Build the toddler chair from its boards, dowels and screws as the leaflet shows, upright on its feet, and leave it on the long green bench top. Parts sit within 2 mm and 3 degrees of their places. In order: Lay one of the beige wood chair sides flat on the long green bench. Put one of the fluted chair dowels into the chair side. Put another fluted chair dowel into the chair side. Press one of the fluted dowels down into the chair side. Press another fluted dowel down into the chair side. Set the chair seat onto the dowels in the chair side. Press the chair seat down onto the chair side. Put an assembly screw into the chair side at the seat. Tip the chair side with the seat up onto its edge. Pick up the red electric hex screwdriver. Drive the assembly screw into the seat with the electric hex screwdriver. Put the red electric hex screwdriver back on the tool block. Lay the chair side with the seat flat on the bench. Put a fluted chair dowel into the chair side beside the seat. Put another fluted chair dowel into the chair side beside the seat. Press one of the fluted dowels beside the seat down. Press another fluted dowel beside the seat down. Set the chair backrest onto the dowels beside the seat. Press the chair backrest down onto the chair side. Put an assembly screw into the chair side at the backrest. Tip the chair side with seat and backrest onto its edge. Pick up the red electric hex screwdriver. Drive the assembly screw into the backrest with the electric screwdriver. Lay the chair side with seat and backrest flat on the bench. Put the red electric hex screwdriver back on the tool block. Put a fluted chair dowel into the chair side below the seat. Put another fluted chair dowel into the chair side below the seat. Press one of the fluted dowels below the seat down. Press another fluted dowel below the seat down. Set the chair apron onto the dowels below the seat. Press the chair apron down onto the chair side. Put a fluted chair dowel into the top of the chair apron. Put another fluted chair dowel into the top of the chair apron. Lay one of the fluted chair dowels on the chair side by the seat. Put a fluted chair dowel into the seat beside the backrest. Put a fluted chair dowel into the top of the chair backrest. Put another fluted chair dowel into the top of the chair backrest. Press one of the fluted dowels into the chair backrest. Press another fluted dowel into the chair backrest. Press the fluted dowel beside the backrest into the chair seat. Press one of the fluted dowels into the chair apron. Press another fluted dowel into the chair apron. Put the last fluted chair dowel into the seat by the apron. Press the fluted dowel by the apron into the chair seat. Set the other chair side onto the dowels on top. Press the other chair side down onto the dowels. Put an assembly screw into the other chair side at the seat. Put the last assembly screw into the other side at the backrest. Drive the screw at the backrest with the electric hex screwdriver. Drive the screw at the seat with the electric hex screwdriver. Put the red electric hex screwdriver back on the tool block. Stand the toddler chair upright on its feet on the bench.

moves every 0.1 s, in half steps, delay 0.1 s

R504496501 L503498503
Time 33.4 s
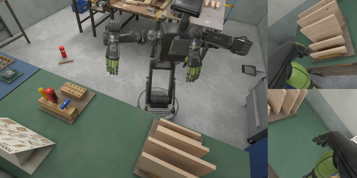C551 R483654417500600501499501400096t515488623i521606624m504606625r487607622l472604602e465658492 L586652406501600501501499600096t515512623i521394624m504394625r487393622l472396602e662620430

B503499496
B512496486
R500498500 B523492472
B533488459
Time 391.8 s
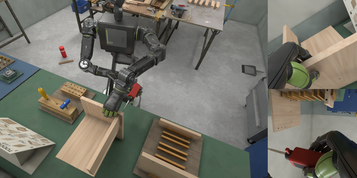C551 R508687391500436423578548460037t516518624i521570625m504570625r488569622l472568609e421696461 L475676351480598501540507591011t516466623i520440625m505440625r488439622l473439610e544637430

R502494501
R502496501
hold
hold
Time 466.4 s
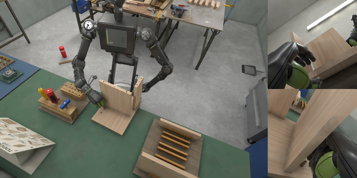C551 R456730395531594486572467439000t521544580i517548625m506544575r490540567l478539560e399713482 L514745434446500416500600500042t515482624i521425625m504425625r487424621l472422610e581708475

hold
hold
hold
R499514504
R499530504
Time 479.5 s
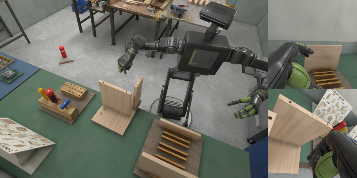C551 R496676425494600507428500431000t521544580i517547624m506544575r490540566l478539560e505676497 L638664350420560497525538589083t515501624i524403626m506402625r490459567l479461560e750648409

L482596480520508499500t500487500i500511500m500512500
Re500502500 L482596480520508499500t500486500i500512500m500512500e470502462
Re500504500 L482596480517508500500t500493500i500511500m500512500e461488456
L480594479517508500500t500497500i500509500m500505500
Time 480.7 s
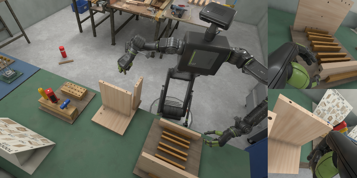C551 R496676425494600507428500431000t521544580i517547624m506544575r490540566l478539560e504676496 L625726338423553535542500591035t515477624i523427625m506427625r490460566l478461559e718653381

hold
hold
hold
hold
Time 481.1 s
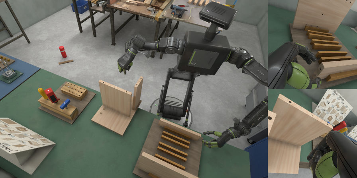C551 R496676425494600507428500431000t521544580i517547624m506544575r490540566l478539560e505676496 L625726338423553536542500591041t514481624i523426626m506425625r490459566l478461560e716655381

L477508508500498500500e496524499
Re499496502 L455516516e492538499
L453520520
L466516514
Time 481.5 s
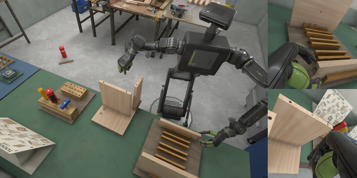C551 R496676425494600507428500431000t521544580i517547624m506544575r490540566l478539560e504676497 L618729340423553535541500591041t514481624i523426626m506425625r490459566l478461560e715659381

L483514510
hold
hold
Lt501494500i500506500m500505500
hold
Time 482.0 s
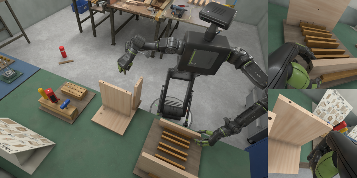C551 R496676425494600507428500431000t521544580i517547624m506544575r490540566l478539560e504676497 L615731342423553535541500591041t514481624i523426626m506425625r490459566l478461560e714663380

Li500506500m500505500
Lt500496500i500506500m500505500
Lt500496500i500506500m500505500
Lt500496500i500506500m500505500
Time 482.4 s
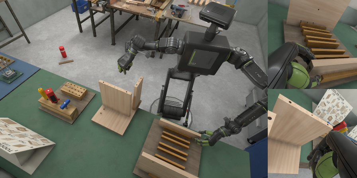C551 R496676425494600507428500431000t521544580i517547624m506544575r490540566l478539560e504676497 L615731342423553535541500591028t515475624i523433626m506431625r490459566l478461560e714663380

Lt500496500i500506500m500505500
Lt500496500i500506500m500505500
Lt500496500i500501499m500505500
Lt500501500i500500499m500505500
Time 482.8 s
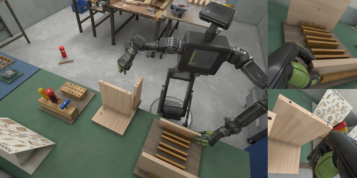C551 R496676425494600507428500431000t521544580i517547624m506544575r490540566l478539560e504676497 L615731342423553535541500591017t515470625i524439626m506438625r490459566l478461560e714663380

L501498503t500499500i500502499m500501500
Lt502479493i498513497m499509496r500500498l501500498
Lt505460481i496522491m499518490r500500497
Lt507450468i495529486m499524485l501500497
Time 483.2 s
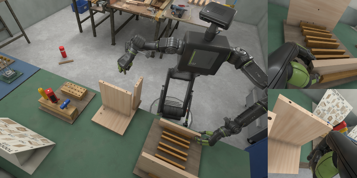C551 R496676425494600507428500431000t521544580i517547624m506544575r490540566l478539560e504676497 L615731341423553535541500591014t516469625i524440626m506440626r490459566l478461560e714663380

Lt507451469r500500497
Li496529485m498524485r500500497l501500497
Lr500500497
Lr500500497l500499498
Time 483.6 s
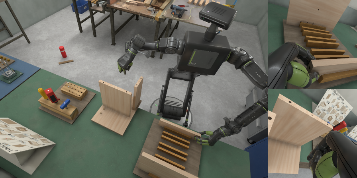C551 R496676425494600507428500431000t521544580i517547624m506544575r490540566l478539560e505676497 L615731342423553535541500591011t515467624i523441626m505441625r490460562l479461556e714663380

Lr500499497l500500498
hold
L499492502499500497500r500499497l500499498
L490462504493500486500
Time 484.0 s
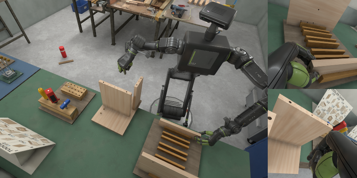C551 R496676425494600507428500431000t521544580i517547624m506544575r490540566l478539560e504676497 L615731342423553535541500591011t515467624i523441626m506441625r490459558l479461553e714663380

L479428509487500473500
L472412515486500466500r500499499l500499499
L467412517484500465500
L462414519484502465500
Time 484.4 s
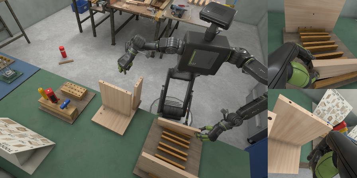C551 R496676425494600507428500431000t521544580i517547624m506544575r490540566l478539560e505676497 L611717343435570529540500591011t515467624i523441626m506441625r490458556l478459551e713650379

L458418520484502464500
L452422522484500464500e402368523
L450426523484498465500e405394533
L446432526484500465500e411420533
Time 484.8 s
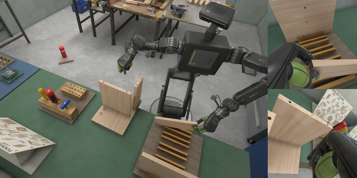C551 R496676425494600507428500431000t521544580i517547624m506544575r490540566l478539560e505676497 L602702347456587520541500591011t515467624i523441626m506441625r490458556l478459551e697622381

L444436527484500465500e420446528
L441440530484500465500e427472520
L443446529484500465500e430490513
L459450522486500466500e440498510
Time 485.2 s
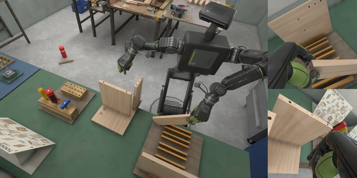C551 R496676425494600507428500431000t521544580i517547624m506544575r490540566l478539560e504676497 L590690352481598509541500591011t515467624i523441626m506441625r490458556l478459551e679610387

L477452514486500466500e449500510
L493454506484500465500e453494516
L504454501484500465500e457492517
L512454498485498468500e463500511
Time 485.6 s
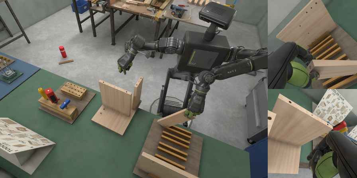C551 R496676425494600507428500431000t521544580i517547624m506544575r490540566l478539560e504676497 L586680354507600497541500591011t515467624i523441626m506441625r490458556l478459551e668609390

L514456497485498468500e468508504
L514458497484500465500e467514502
L512456496484500465500e464514505
L512458496484500465500e462516504
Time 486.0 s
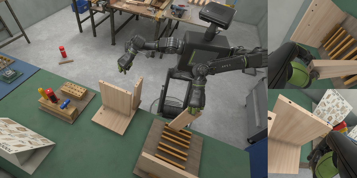C551 R496676425494600507428500431000t521544580i517547624m506544575r490540566l478539560e504676497 L590671353532594486541500591011t515467624i523441626m506441625r490458556l478459551e661610392

L512460498485500468500e464516505
L511474500491500479500e477510504
hold
hold
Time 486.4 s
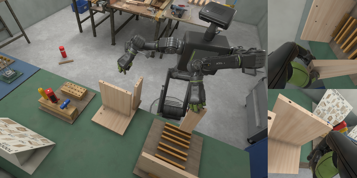C551 R496676425494600507428500431000t521544580i517547624m506544575r490540566l478539560e504676497 L592664352549585479541500591011t515467624i523441626m506441625r490458556l478459551e656612392

hold
hold
hold
hold
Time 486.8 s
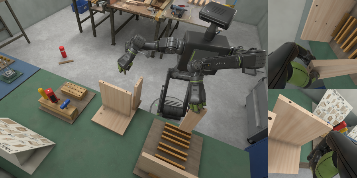C551 R496676425494600507428500431000t521544580i517547624m506544575r490540566l478539560e504676497 L592664352549585479541500591011t515467624i523441626m506441625r490458556l478459551e656612392

L503496503
L503496503
hold
hold
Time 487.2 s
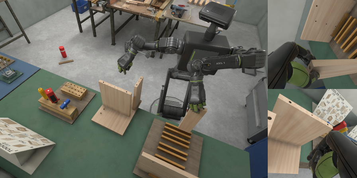C551 R496676425494600507428500431000t521544580i517547624m506544575r490540566l478539560e504676497 L592664352548585478541500591011t515467624i523441626m506441625r490458556l478459551e656612392

L504454501500508500500e510502496
L504410501500518500500e521500491
L509390499500520500500e524486499
L509392499500520500500e516472513
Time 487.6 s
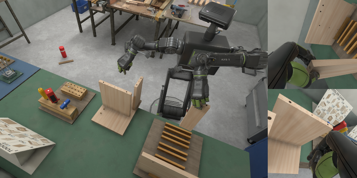C551 R496676425494600507428501431000t521544580i517547624m506544575r490540566l478539560e504676497 L592652352546585475549500587011t515467624i523441626m506441625r490458556l478459551e658612391

L506392500500520500500
L506394500498522499500
L506392500497522501500e508462529
L507392499499520502500e500462532
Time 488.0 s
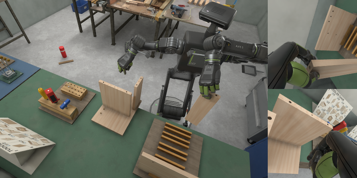C551 R496676425494600507428500431000t521544580i517547624m506544575r490540566l478539560e504676497 L593632351543585468560500580011t515467624i523441626m506441625r490458556l478459551e662606394

L508392501500520500500e489470532
L508396501500522500500e481476531
L506396500500522500500e471480540
L506400500497520501500
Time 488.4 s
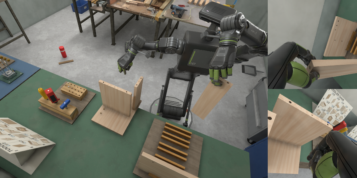C551 R496676425494600507428500431000t521544580i517547624m506544575r490540566l478539560e504676497 L593607350536585462573500568011t515467624i523441626m506441625r490458556l478459551e661599401

L506436502497512501500
hold
hold
hold
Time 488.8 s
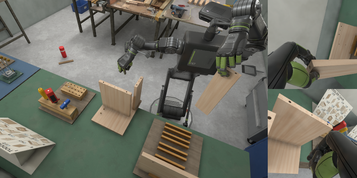C551 R496676425494600507428500431000t521544580i517547624m506544575r490540566l478539560e504676497 L593597350532585459578500562011t515467624i523441626m506441625r490458556l478459551e656596407

hold
hold
hold
L505496504
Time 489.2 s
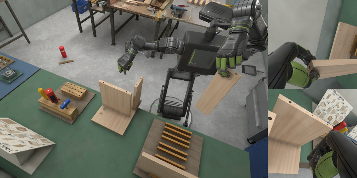C551 R496676425494600507428500431000t521544580i517547624m506544575r490540566l478539560e504676497 L593597349532585459578501562011t515467624i523441626m506441625r490458556l478459551e656596406

hold
hold
B500499500
B500495498
B500488496
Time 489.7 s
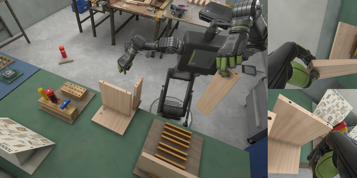C551 R496676425494600507428500431000t521544580i517547624m506544575r490540566l478539560e504676497 L593597349532585459578501562011t515467624i523441626m506441625r490458556l478459551e656596406

B500482495
B500476493
B500471491
B500465490
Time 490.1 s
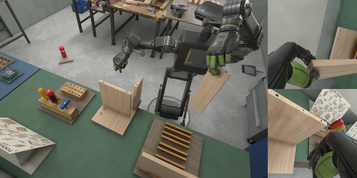C551 R487676429494600507426500432000t521544580i517547624m506544575r490540566l478539560e498676500 L583597352531585458579501561011t515467624i523441626m506441625r490458556l478459551e647596408

B500461489
B500457487
B499453485
B499449485
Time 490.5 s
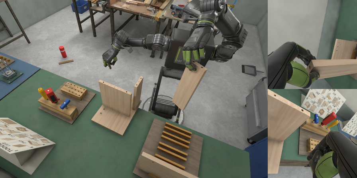C551 R468676438495600507424500435000t521544580i517547624m506544575r490540566l478539560e483676508 L561597357530585457582501558011t515467624i523441626m506441625r490458556l478459551e629596411

B500447484
B500445484
B499444483
B499443483
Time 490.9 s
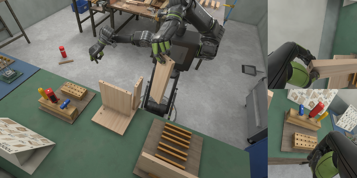C551 R444676451495600507421500439000t521544580i517547624m506544575r490540566l478539560e462676520 L532597366528585456584501554011t515467624i523441626m506441625r490458556l478459551e604596416

B499443483
B500443483
B500444483
B499447484
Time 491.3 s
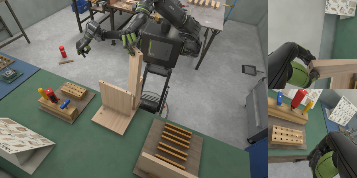C551 R419676467495600507418500443000t521544580i517547624m506544575r490540566l478539560e440676534 L503597377525585454587501549011t515467624i523441626m506441625r490458556l478459551e577596422

B499450485
L509496504500500500500 B500453486
B500456487
B500460488
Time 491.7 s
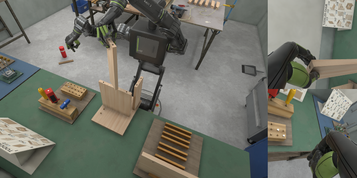C551 R397676481496600508415500447000t521544580i517547624m506544575r490540566l478539560e422676548 L478597387524585453589500545011t515467624i523441626m506441625r490458556l478459551e553596430

B500465489
B500471491
B500476493
B500482495
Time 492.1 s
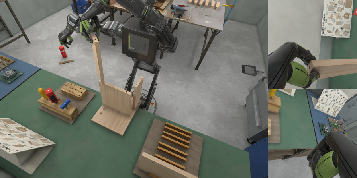C551 R383676491496600508414501449000t521544580i517547624m506544575r490540566l478539560e409675558 L460597395522585452590500543011t515467624i523441626m506441625r490458556l478459551e537596435

B500488496
B500494498
hold
hold
